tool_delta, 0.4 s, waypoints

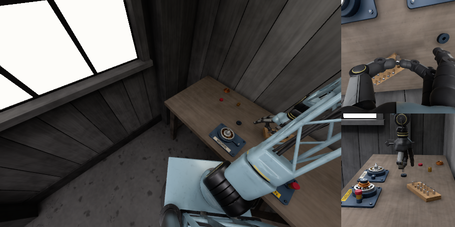R 696 714 363, 1 100 0, -47 0 88, 7, tips 0 -18 157, 30 97 175, 0 13 159, -30 97 175. Base. Camera 1689, 0 81 58, 100 0 0

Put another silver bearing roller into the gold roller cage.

R588542491500501485493t500505497i500498501m500491495r500498501 B500500500
